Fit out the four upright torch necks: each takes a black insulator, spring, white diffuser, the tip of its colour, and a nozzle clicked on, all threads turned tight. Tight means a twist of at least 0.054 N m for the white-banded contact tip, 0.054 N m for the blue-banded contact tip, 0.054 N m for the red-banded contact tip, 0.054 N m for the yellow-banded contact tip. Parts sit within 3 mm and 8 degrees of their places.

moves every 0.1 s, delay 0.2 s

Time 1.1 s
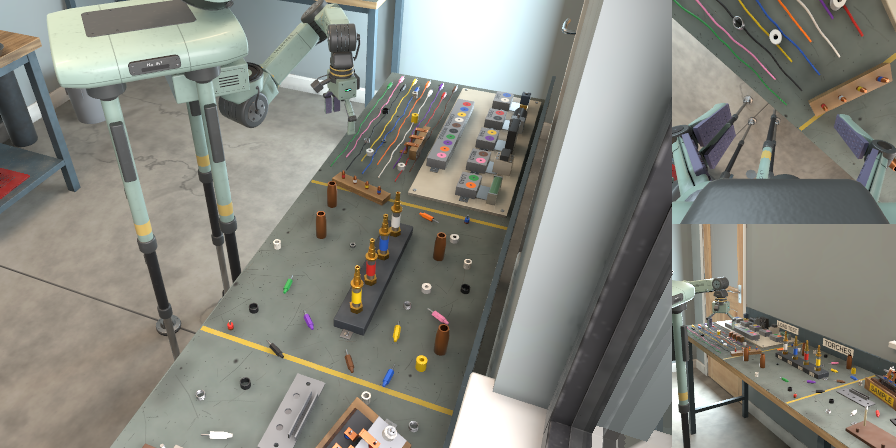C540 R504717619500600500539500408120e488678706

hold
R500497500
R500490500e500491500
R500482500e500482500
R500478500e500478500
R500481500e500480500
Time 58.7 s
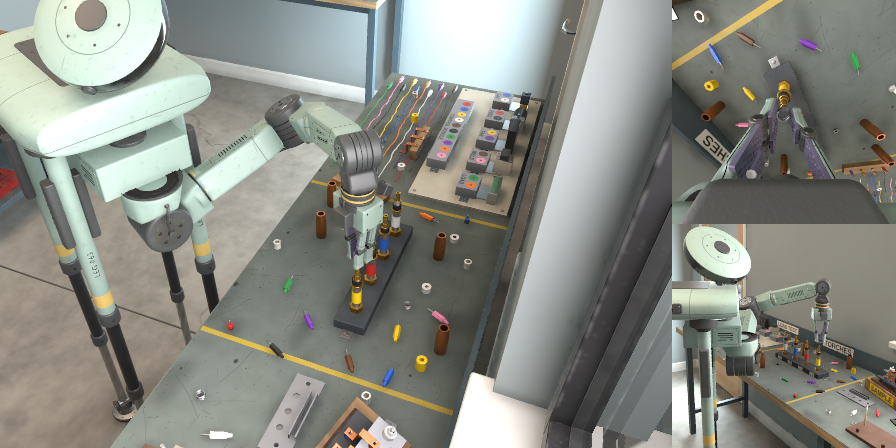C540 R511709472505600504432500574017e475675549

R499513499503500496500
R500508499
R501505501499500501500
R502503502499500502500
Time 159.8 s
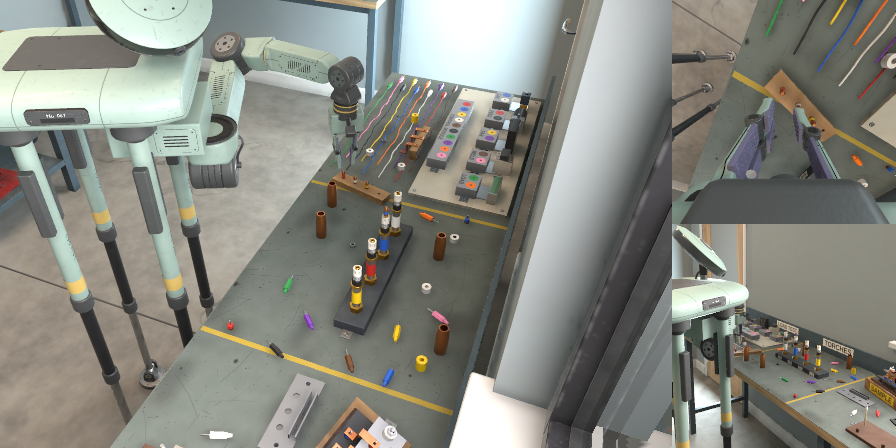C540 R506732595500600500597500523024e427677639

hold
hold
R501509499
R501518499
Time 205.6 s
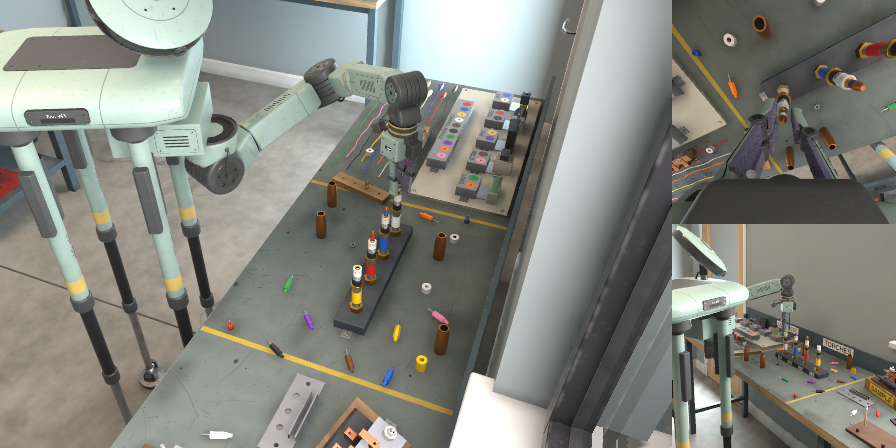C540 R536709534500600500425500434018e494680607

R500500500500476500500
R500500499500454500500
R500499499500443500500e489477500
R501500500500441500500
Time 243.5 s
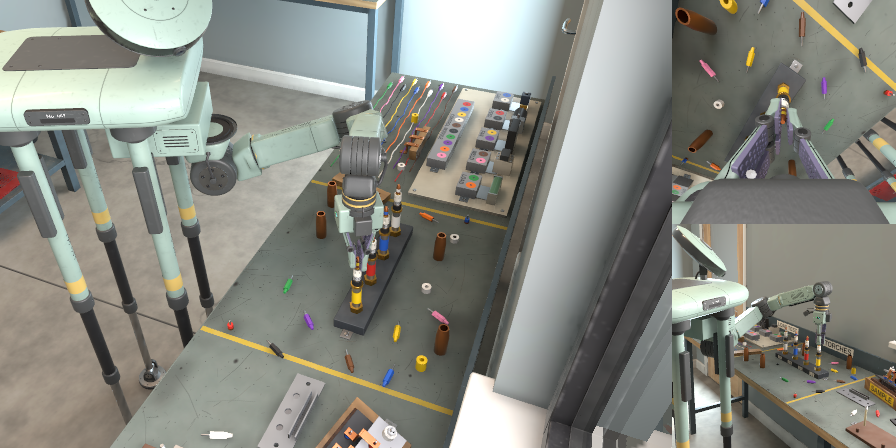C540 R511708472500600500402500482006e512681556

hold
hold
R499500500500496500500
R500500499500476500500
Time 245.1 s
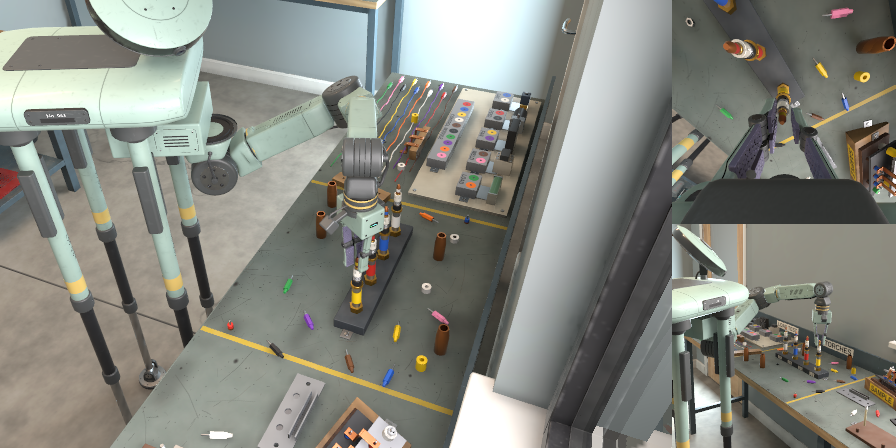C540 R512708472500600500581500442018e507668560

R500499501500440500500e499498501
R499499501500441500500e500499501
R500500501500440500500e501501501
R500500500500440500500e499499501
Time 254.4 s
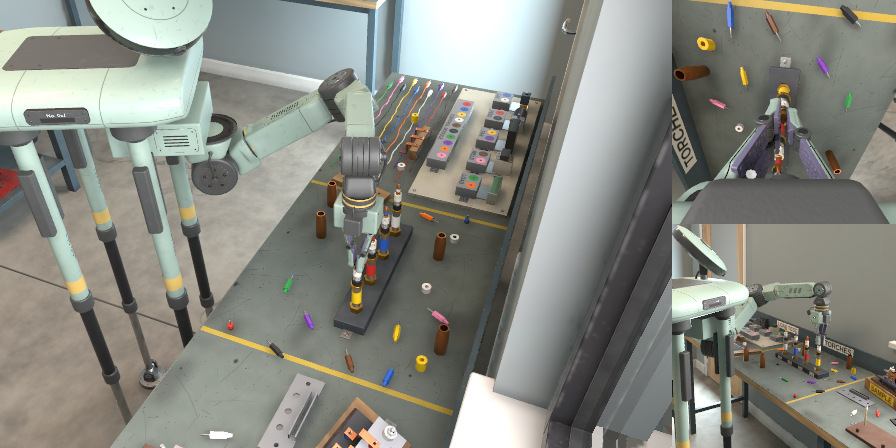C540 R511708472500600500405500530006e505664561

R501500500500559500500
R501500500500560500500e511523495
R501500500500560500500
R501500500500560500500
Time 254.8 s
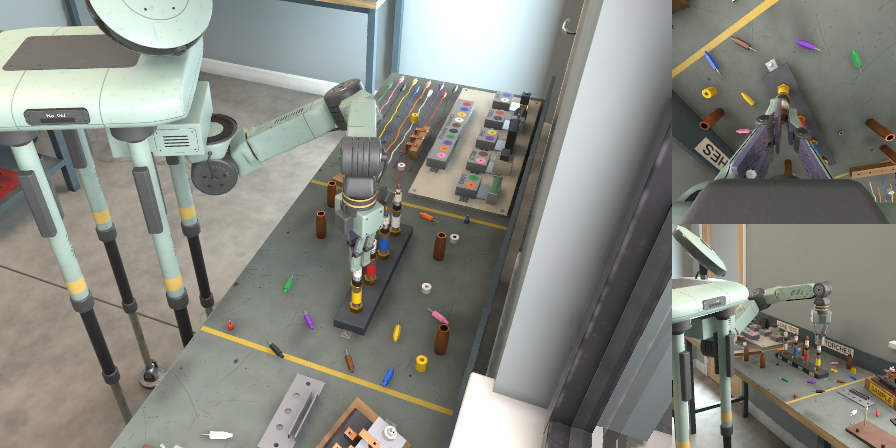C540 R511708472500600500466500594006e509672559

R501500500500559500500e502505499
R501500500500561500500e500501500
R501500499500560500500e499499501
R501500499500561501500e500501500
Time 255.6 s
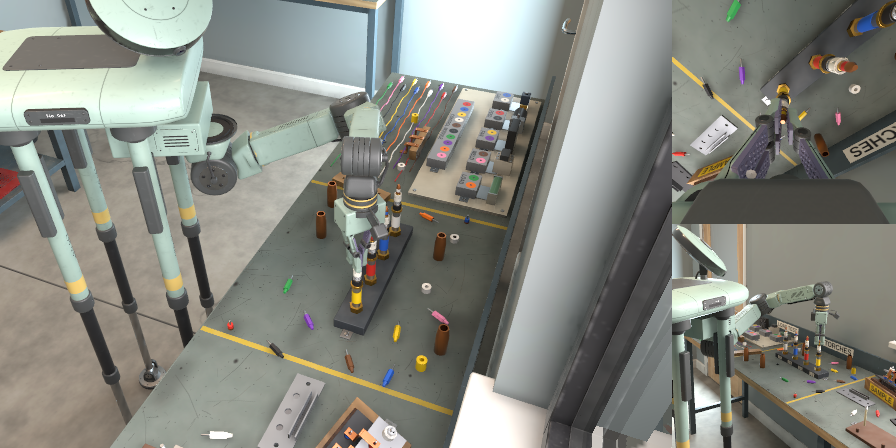C540 R512708472500600500599500514006e511677557

R500500499500560500500e499498500
R500500499499560500500e500500500
R500500499500559500500e499497501
R500500499500561500500e500500499
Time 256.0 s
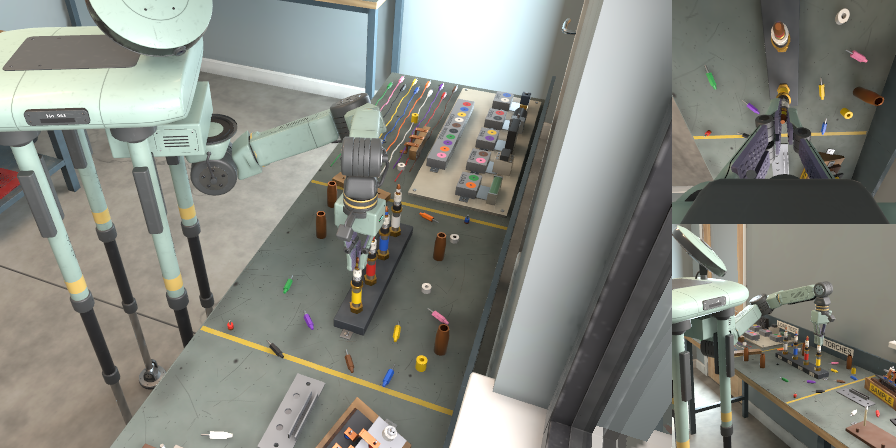C540 R512708472500600500581500441006e511677557

R500500499500561500500e499497501
R500500500500559500500
R500500500500560500500e500500500
R500500500500560500500e500500500
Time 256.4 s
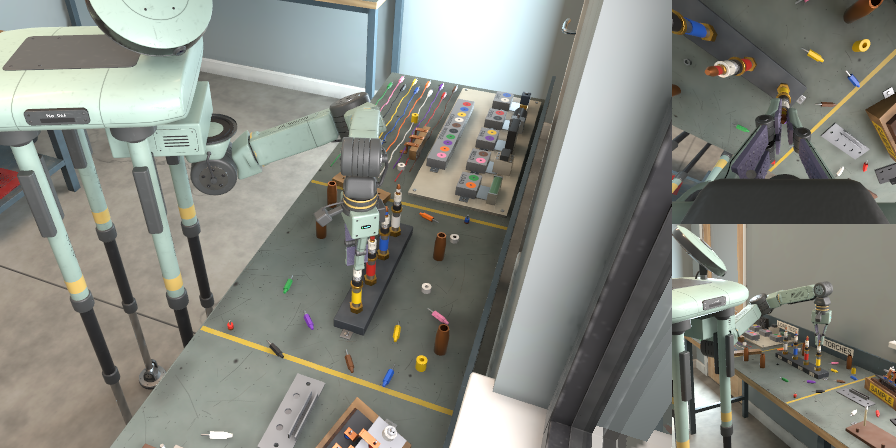C540 R511708472500600500493500400006e511677557

R500500500500560500500e499497501
R500500500500561500500e500501500
R500500500500559500500
R500500500500556500500
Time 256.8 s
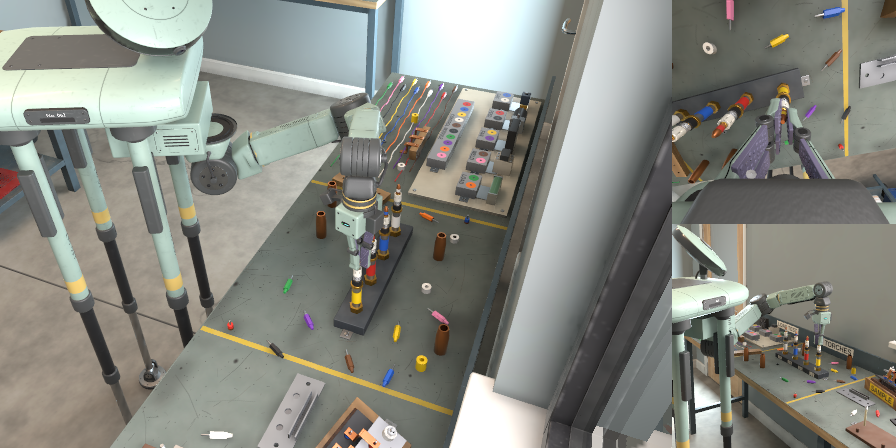C540 R511708472500600500424500435006e511677557

R500500500500535500500
R500500500500513500500
hold
hold
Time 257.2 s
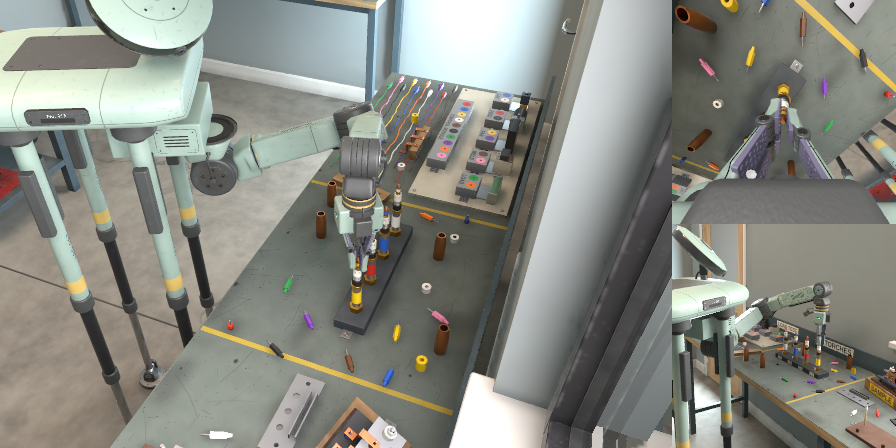C540 R511708472500600500401500483006e512681556

R501500500500500500512
hold
hold
hold
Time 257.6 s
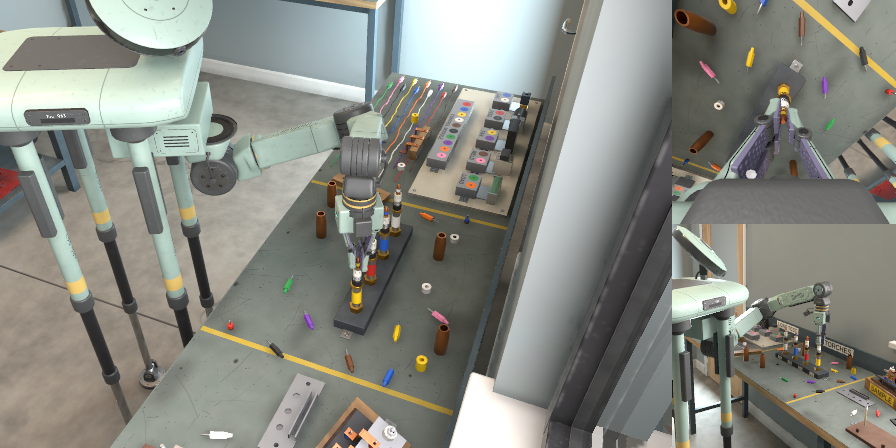C540 R511708472500600500401500483013e512681556

R499500500500495500500
R499500499500475500500
R500500499500454500500
R501500500500443500500
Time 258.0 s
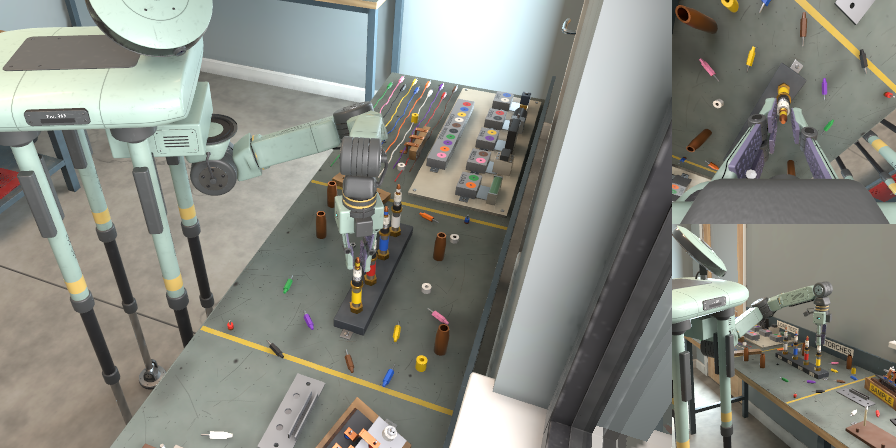C540 R511708472500600500409500459018e512680556

R501500500500440500500e492479507
R501500500500441500500
R501500500500440500500
R500500500500440500500e493487503
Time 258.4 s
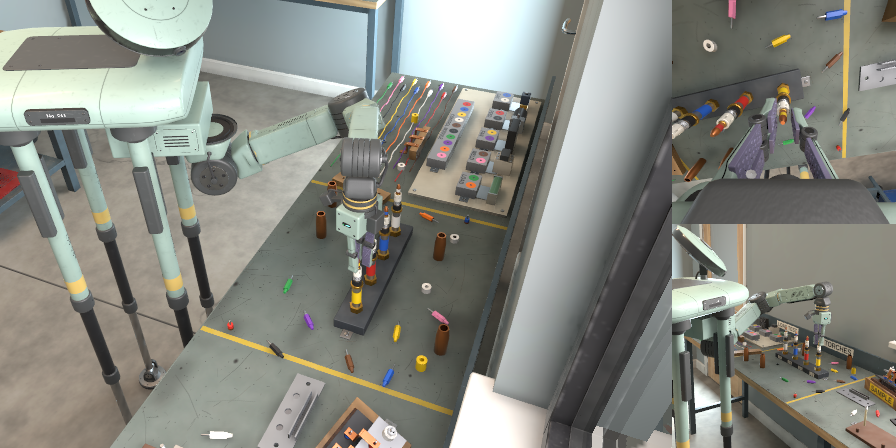C540 R511709472500600500473500404018e509672558

R501499500500440500500e496493502
R501500500500441500500e499497501
R501500500500440500500e499498501
R500500500500441500500e501502501
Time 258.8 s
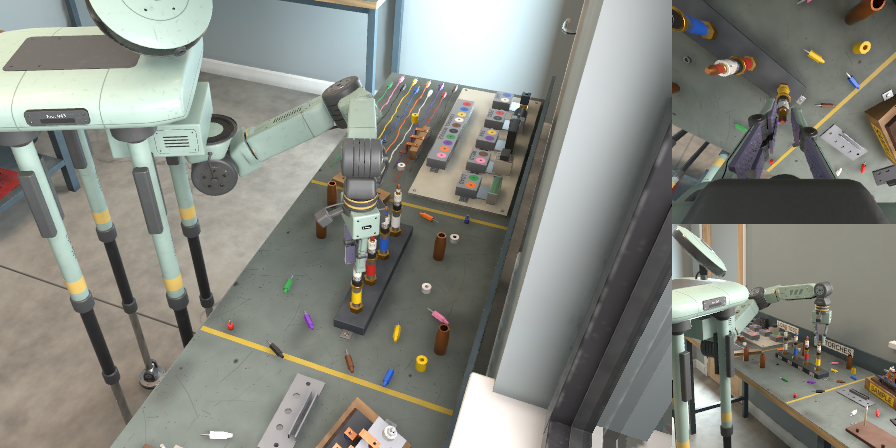C540 R512708472500600500549500413018e507668559

R500500501500441500500e500500501
R500500501500440500500e501502501
R500500501500441500500e500501501
R500500500500441500500e501502500
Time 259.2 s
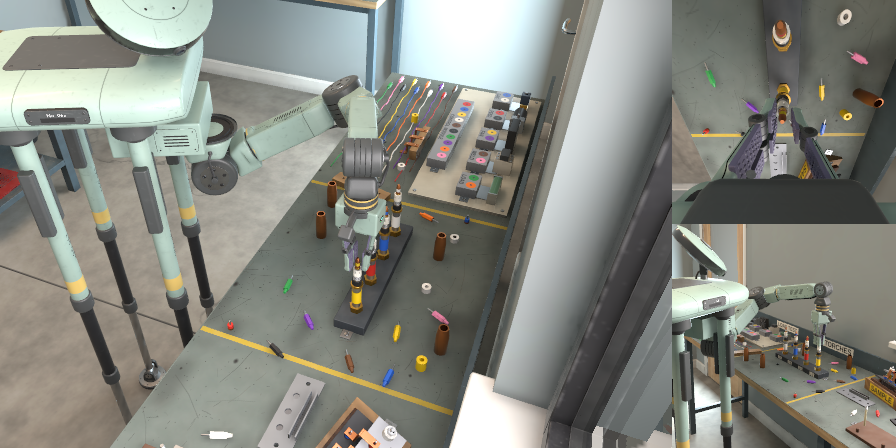C540 R512709472500600500598500483018e507668560

R500500501500440500500e499498501
R500500501500440500500e499498501
R500500501500440500500e500500501
R499500500500440500500e500499500
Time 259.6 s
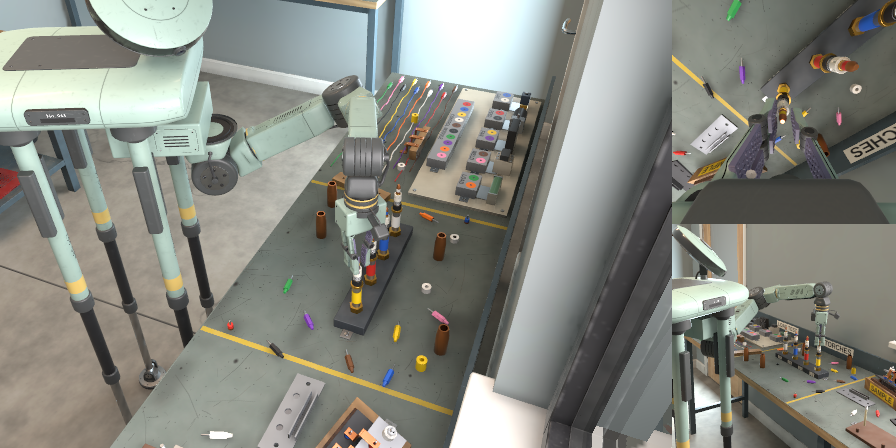C540 R512709472500600500576500565018e507668560

R499500500501439500500e501502499
R499500500501439500500e500500499
R499500500500441500500e500501500
R499500500500441500500e500501500
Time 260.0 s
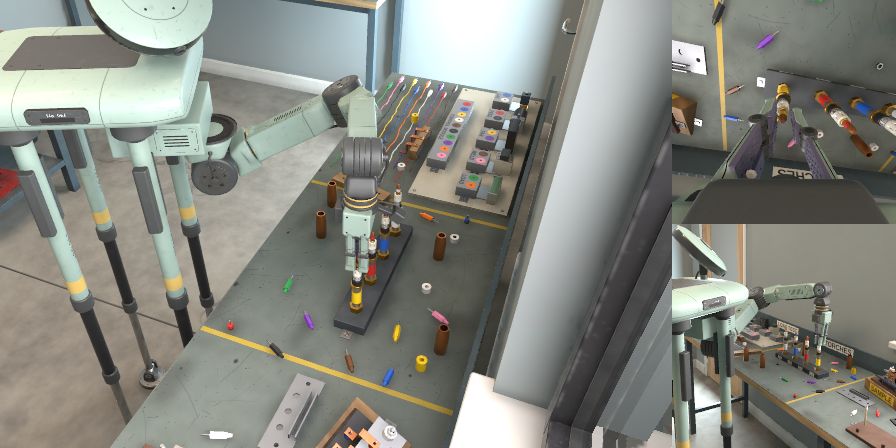C540 R512709472500600500487500599018e507668560

R499500500500440500500e500500500
R500500499500440500500
R500500499500444500489e492484502
R500499500500462500500
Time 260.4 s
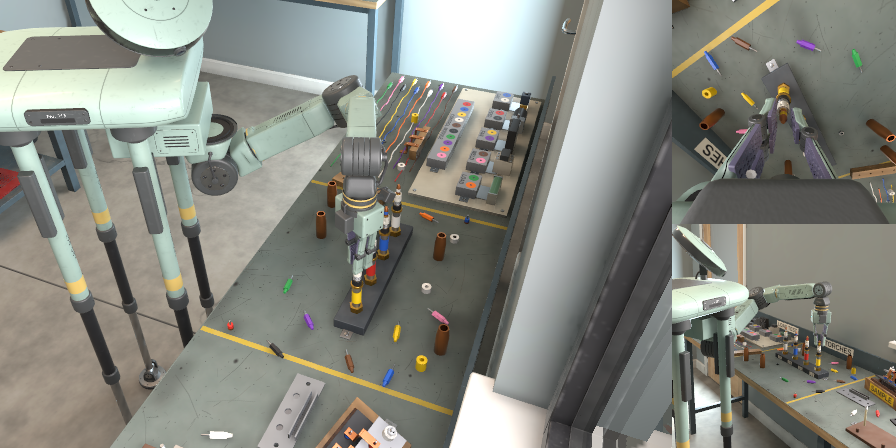C540 R511709472500600500415500553018e506667560

R500500500500482500500
hold
R500500500500499500500
hold
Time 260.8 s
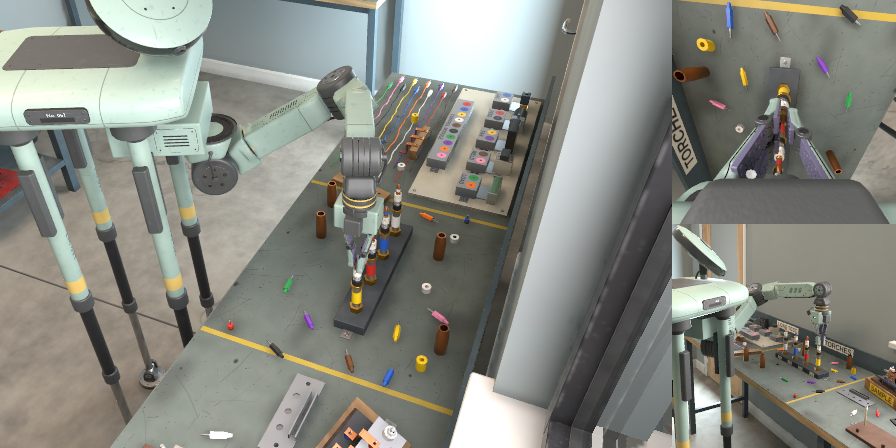C540 R511708472500600500404500530007e504663561

R500500500500500500497
hold
hold
R501500500500525500500
R501500500500550500500
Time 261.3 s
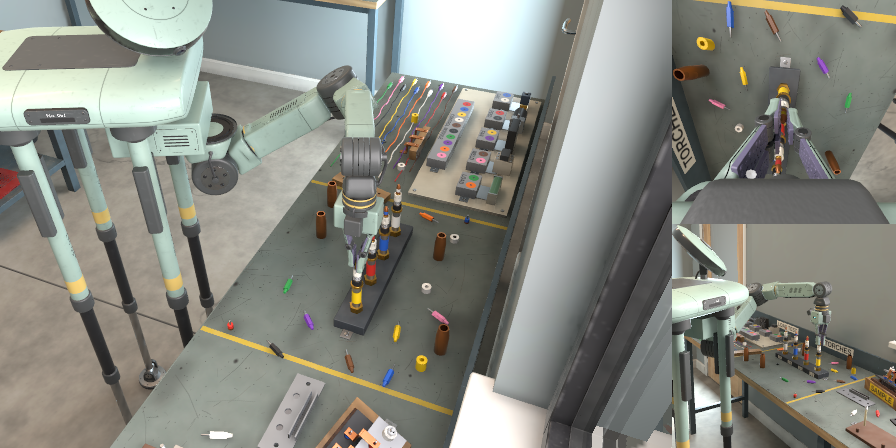C540 R511708472500600500404500530006e504663561

R501500500500560500500
R501500500500561500500e512525495
R501500500499560500500
R501500500499561500500
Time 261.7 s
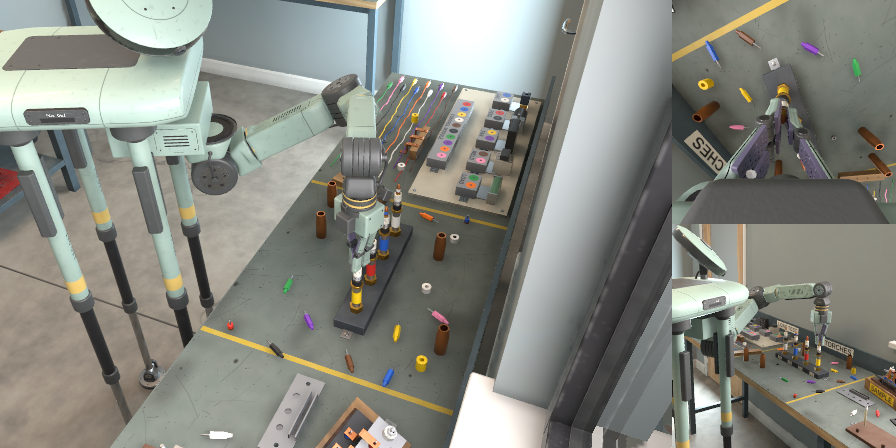C540 R511708472500600501454499589006e508671559

R501500500500560500500e505511496
R501500500500561500500e502504498
R501500499500561500500e500500500
R501500499500559500500e500501499
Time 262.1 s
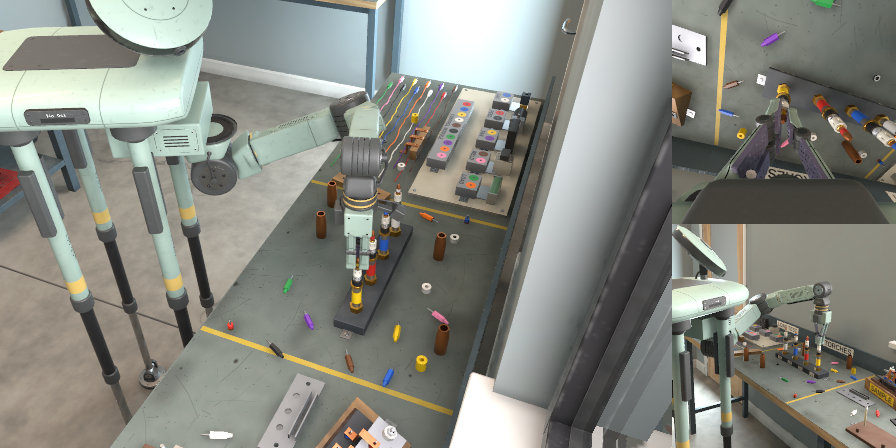C540 R512709472500600500542500591006e511677558

R501500499500560500500e500501500
R501500499499559500500e499498502
R501500499500560500500e499498501
R501500499500561500500e500500500
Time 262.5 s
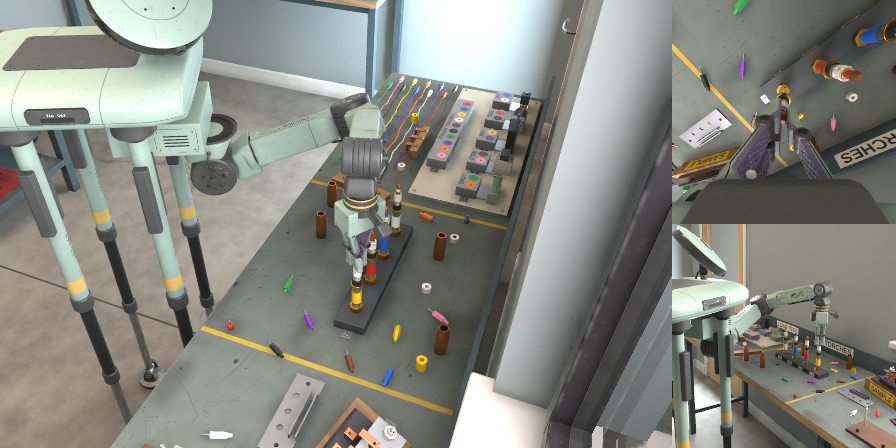C540 R512709472500600500593500536006e511677558

R500500499500559500500e500500500
R500500499500560500500e500500500
R500500499500561500500e501503499
R500500499500559501500e500500500
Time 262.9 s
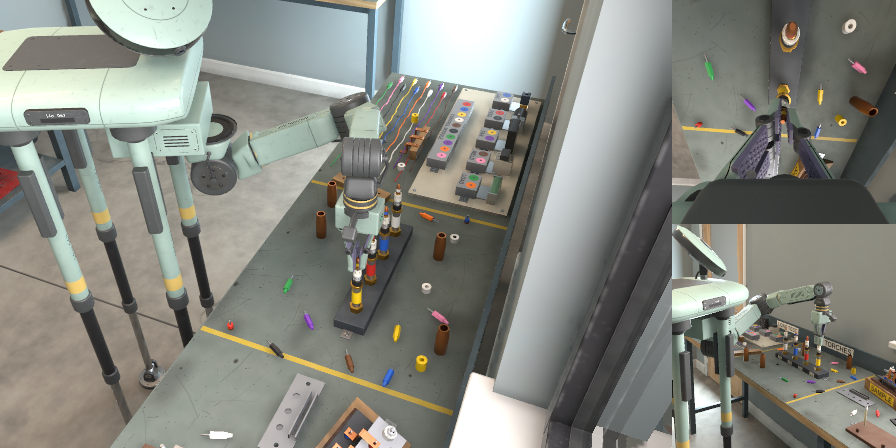C540 R512709472500600500580500440006e511676557

R500500499500560500500e500500499
R500500500500560500500e499498501
R500500500500559500500e500500500
R500500500500560500500e500499501
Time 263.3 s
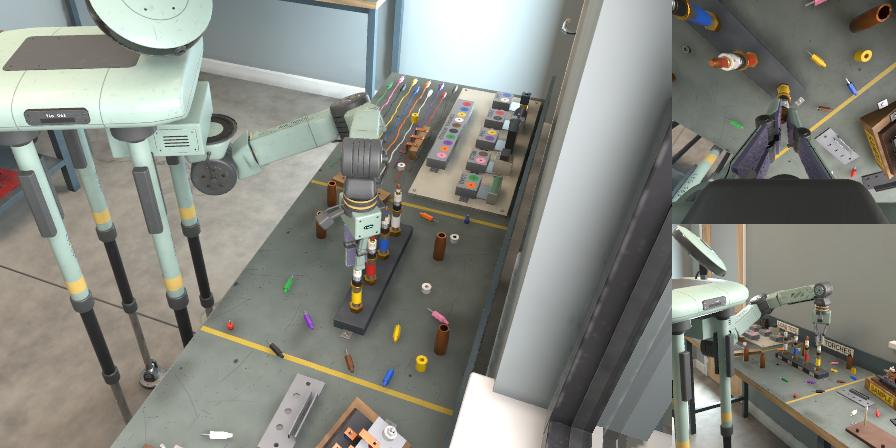C540 R511709472500600500504500400006e511677557

R500500500500561500500e501502500
R500500500500560500500e499498501
R500501500500559500500
R500501500500556500500
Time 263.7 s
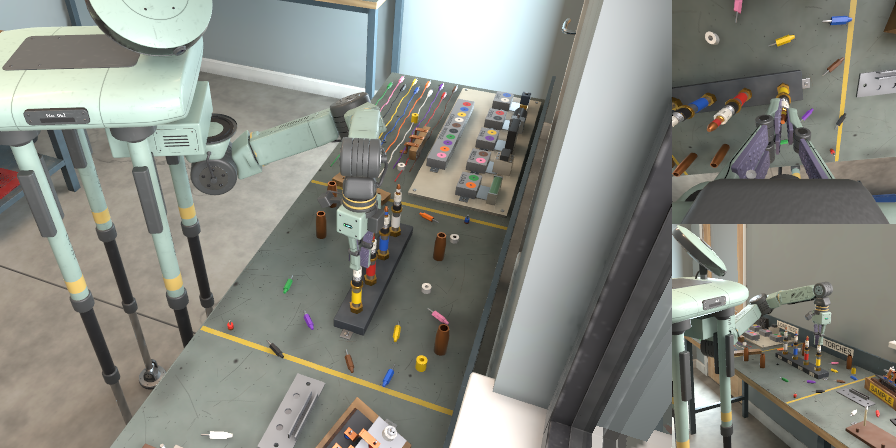C540 R511709472500600500433500426006e511677557

R500500500500536500500
R501500500500514500500
hold
hold
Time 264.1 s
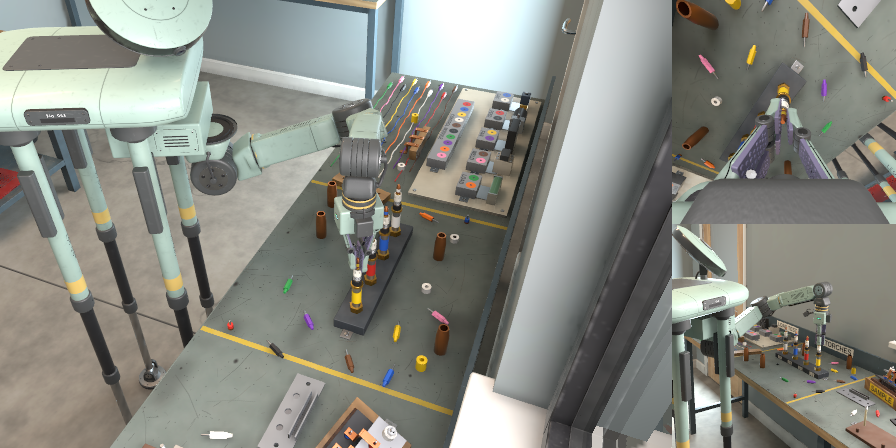C540 R511709472500600500402500481006e512680556

R501500500500499500512
hold
hold
hold
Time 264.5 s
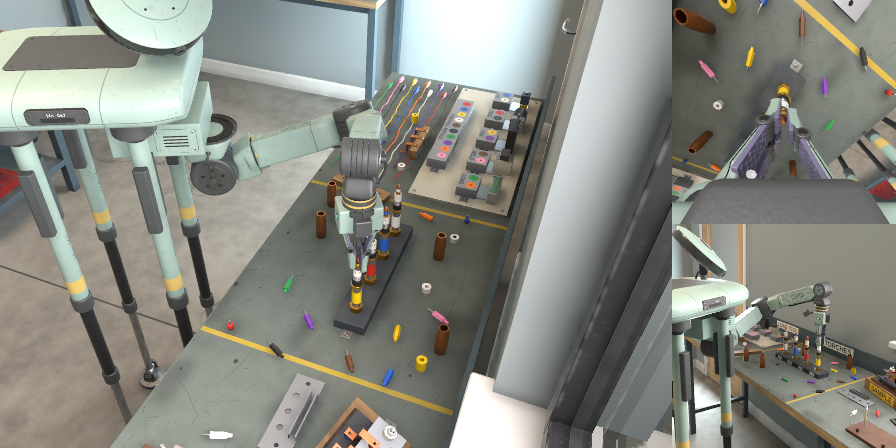C540 R511709472500600500402500482012e512680556

R499500500500496500500
R499501499500478500500
R500501499500457500500e494484506
R500500499500447500500
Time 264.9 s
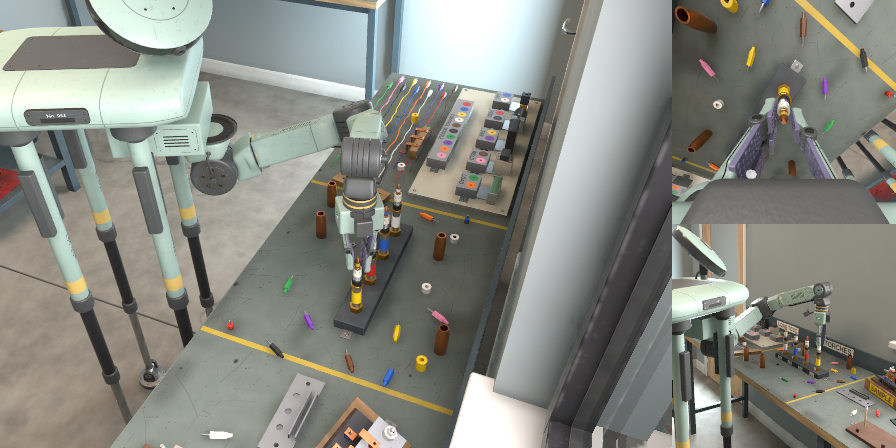C540 R511709472500600500405500468018e512679556

R501499500500446500500
R501500500500445500500
R501500500500445500500
R501499500500445500500e495490503
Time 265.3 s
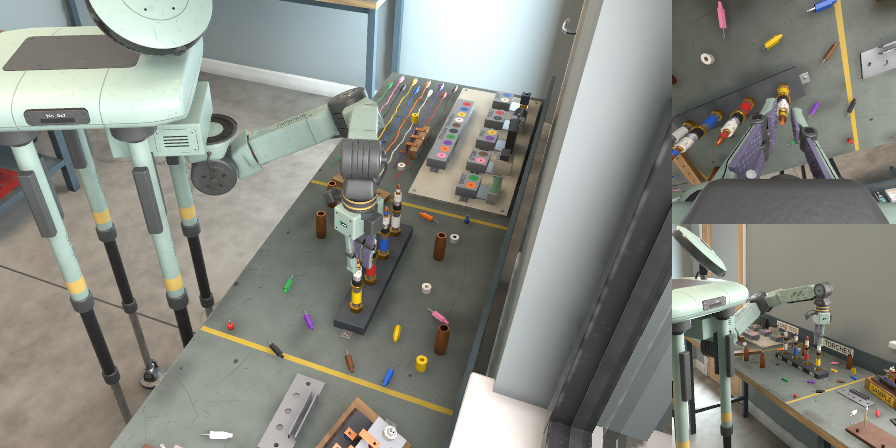C540 R511709472500600500446500416018e508671559

R501499500500446500500e498496502
R501500500500445500500e500500501
R500500500500445500500e500500501
R500500500500445500500e500501501
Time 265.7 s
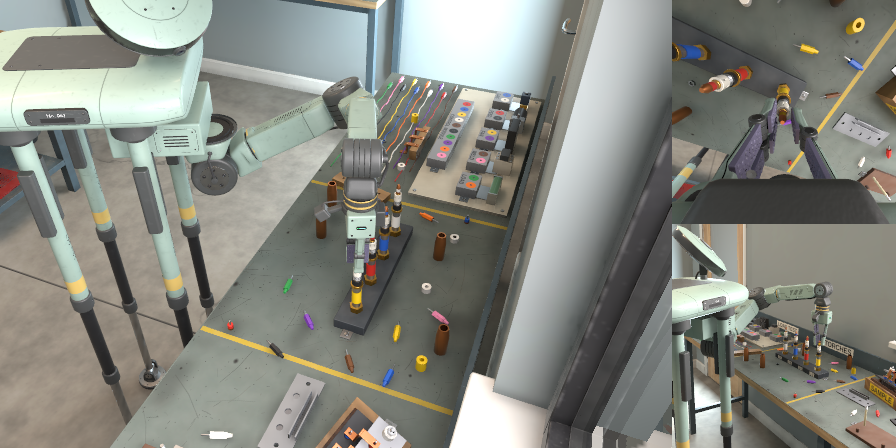C540 R512709472500600500534500406018e507668559

R501500501500445500500e499499501
R501500501500445500500e500500501
R500500501500446500500e500499501
R500500500500446500500e501501500
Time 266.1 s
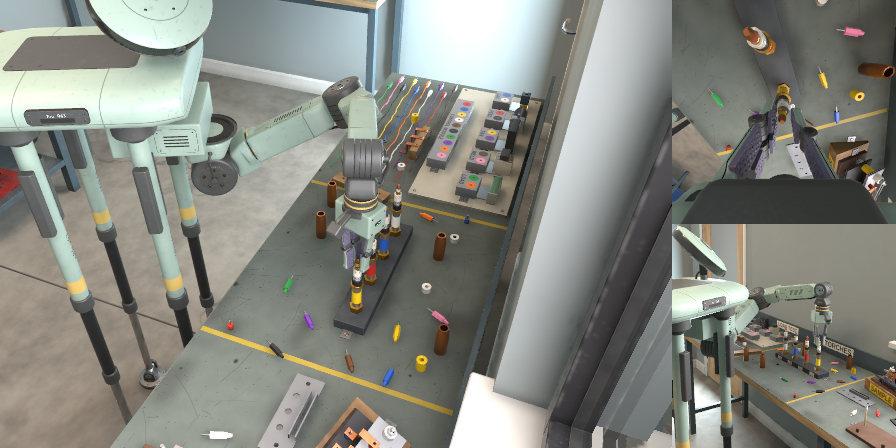C540 R512709472500600500588500452018e507668560

R500500500500445500500e500500500
R500500501500446500500e500500500
R500500501500448500482e500500500
R499500501500464500500
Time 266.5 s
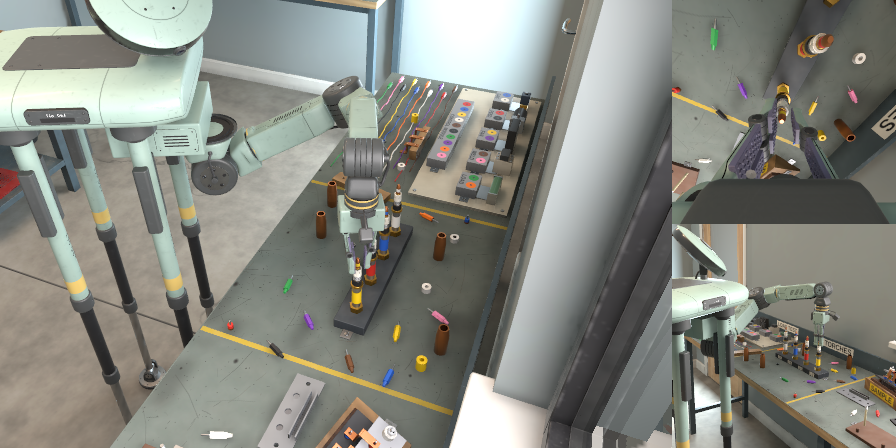C540 R512709472500600500592500538018e507668560

R499500500500483500500
R500500500
R501500500500499500500
hold
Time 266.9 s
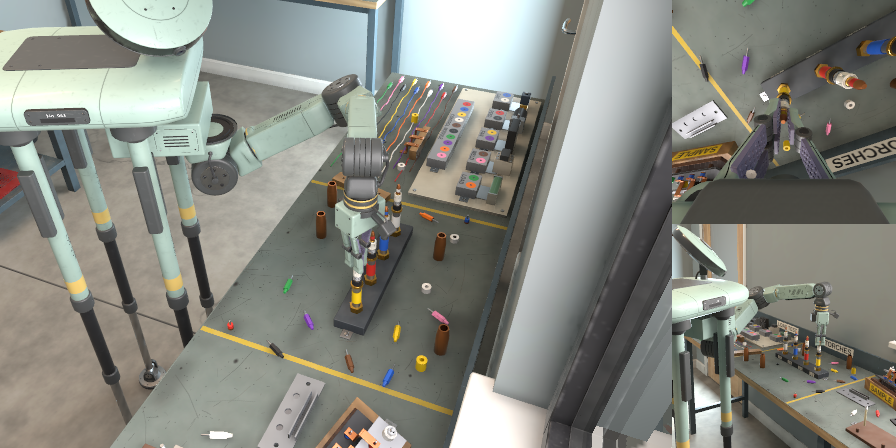C540 R512709472500600500574500567008e506667560

hold
R501500500500523499500
R501500499500545499500
R501500499500554500500
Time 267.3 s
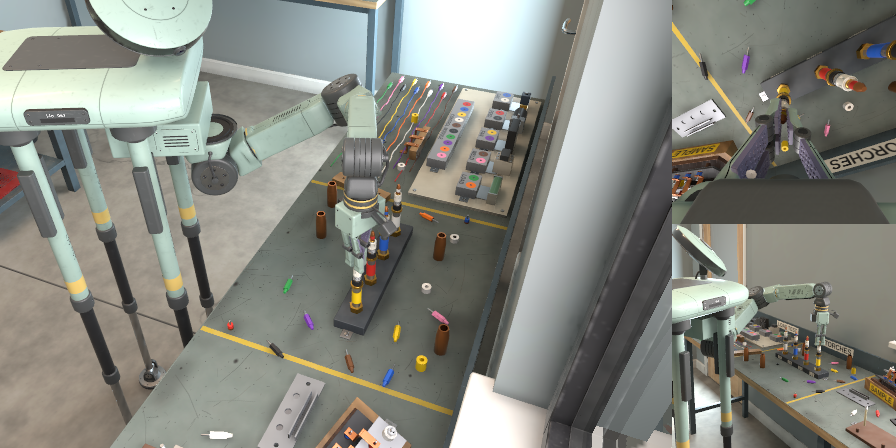C540 R512709472500600500576500565006e507669560

R501500499500554500500
R501500499500556500500
R501500499500555500500e504510496
R501500499500555500500e502505498
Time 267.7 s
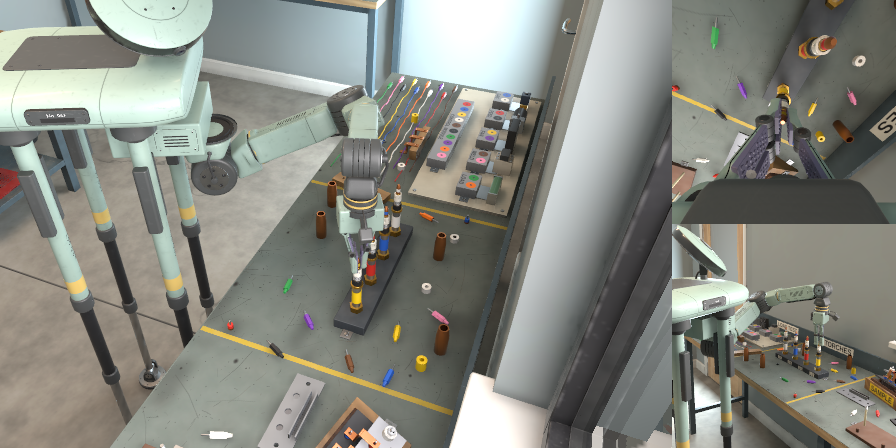C540 R512709472500600500598500481006e510676558

R500500499500555500500e501503498
R500500499500555500500e500499500
R500500499500554500500
R500500499500555500500e499498500
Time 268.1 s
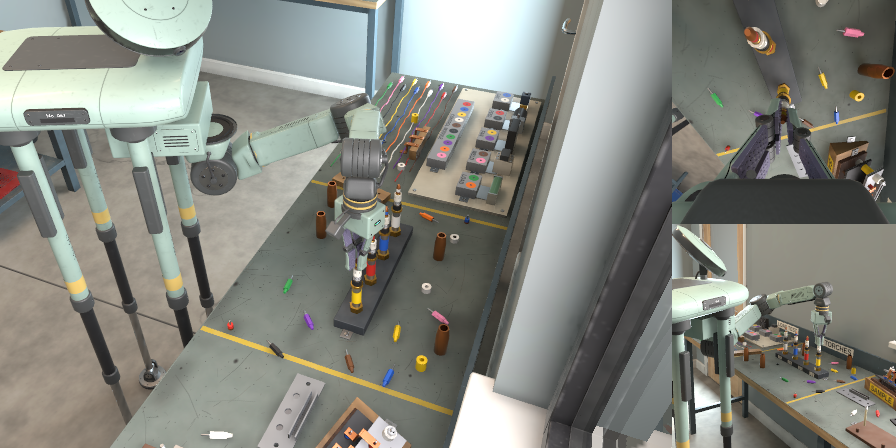C540 R512709472500600500562500421006e511677557

R500500499500551500500
R500500500500532500500e500500499
R501500500500512500500
hold
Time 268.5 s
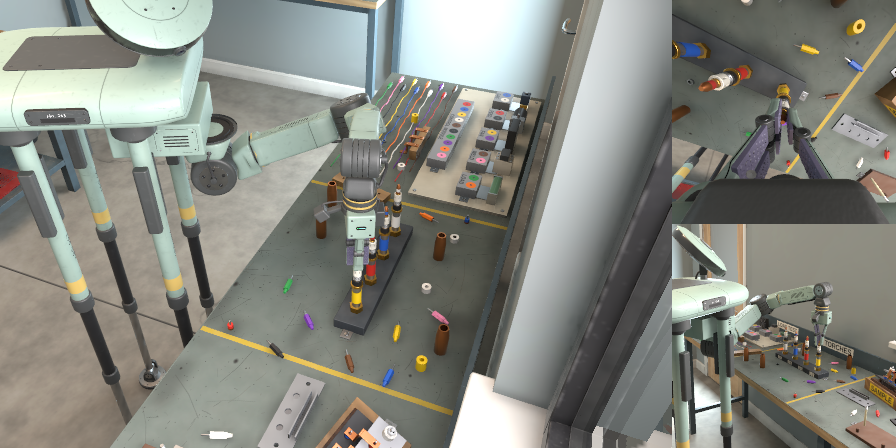C540 R511709472500600500492500400005e511678557

hold
R500500500500522500510e499497500
R500500500500544500500e499498500
R500500500500553500500e499497501
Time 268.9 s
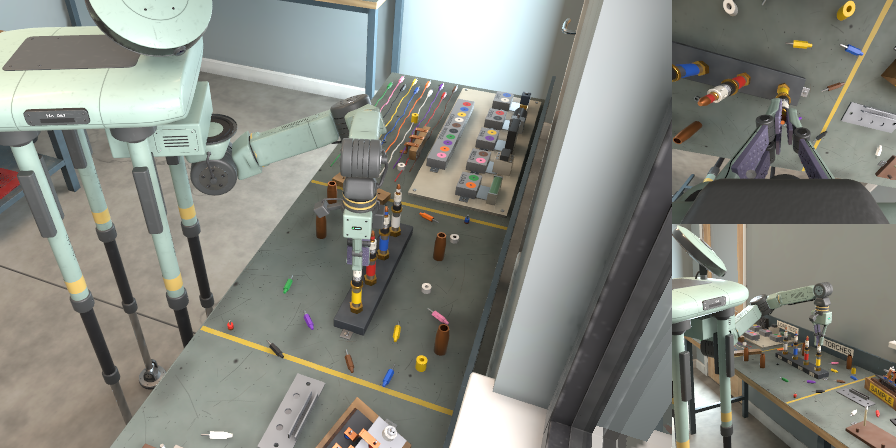C540 R511709472500600500483500401005e511677557

R501500500500552500500e499497501
R502500500500532500500
R502500500500512500500
hold
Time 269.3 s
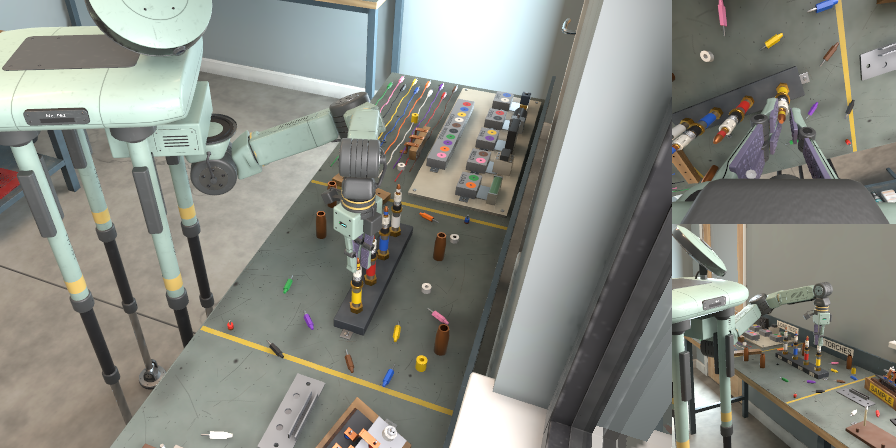C540 R511709472500600500421500439014e511676557

hold
R502500499500476500500
R502500499500453500500
R502500499500445499500
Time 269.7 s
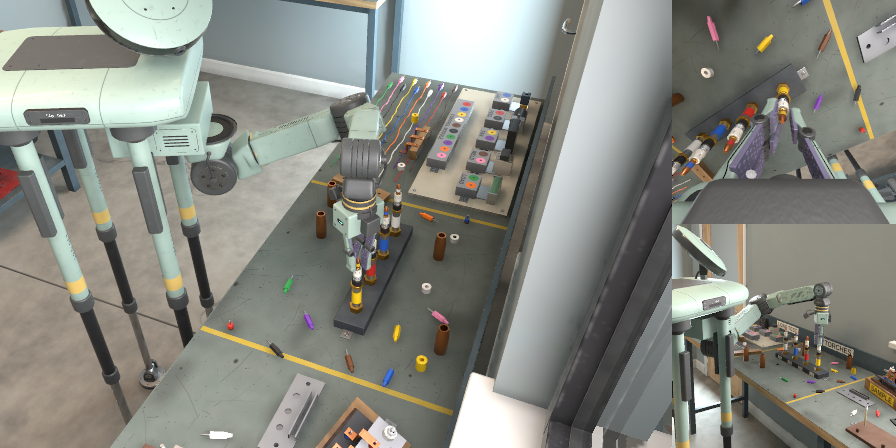C540 R511709472499600500428500431014e510676558

R501500499500447499484
R500500500500464500500
R500500501500483500500
R500500500499494500500
